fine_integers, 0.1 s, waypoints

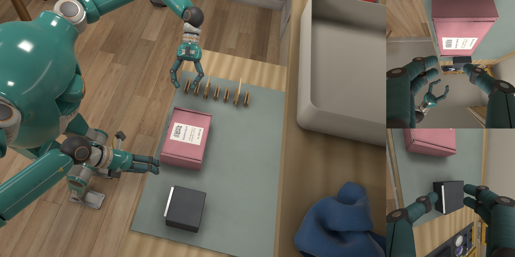R 503 -226 1006, 65 26 -71, 73 1 68, 40, tips 0 -29 145, 12 28 146, -12 28 146. L 533 127 1001, 7 -72 -69, 100 1 9, 40, tips 0 29 146, 12 -28 147, -12 -28 147. Base. Camera 658 -561 1828, -6 53 -85, 97 22 7
50286,-22594,100565,17524,19603,9740,4039,0,-2927,14518,1151,2810,14644,-1151,2834,14627,53335,12723,100123,17446,16953,-6435,4015,0,2928,14551,1151,-2818,14667,-1152,-2776,14686,0,0,0

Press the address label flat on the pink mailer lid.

50272,-22537,100476,17529,19601,9723,4010,0,-2937,14515,1152,2759,14634,-1151,2844,14620,52983,15467,101622,17540,16989,-6420,4034,0,2941,14548,1151,-2830,14661,-1152,-2761,14706,34,29,1
